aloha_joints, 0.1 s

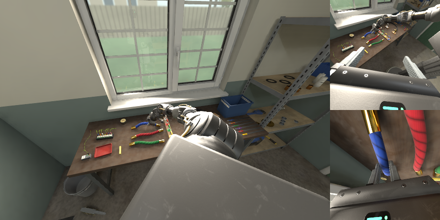R joints 26 51 -30 50 -37 -11 21, 565 -625 75, 55 -2 -84, -45 83 -32, 23. L joints 92 30 -74 85 -58 42 -118, 552 41 543, -23 -84 -49, -97 23 5, 110. Torso joints 888. Camera 91 -76 834, 36 -67 -64, -88 -48 0
[1.599, 0.532, -1.299, 1.476, -1.020, 0.740, -2.057, 1.00, 0.458, 0.894, -0.530, 0.880, -0.648, -0.183, 0.358, 0.21, 0.888]

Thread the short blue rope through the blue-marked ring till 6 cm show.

[1.598, 0.533, -1.299, 1.478, -1.019, 0.739, -2.057, 1.00, 0.414, 1.012, -0.510, 1.134, -0.705, -0.252, 0.430, 0.00, 0.889]
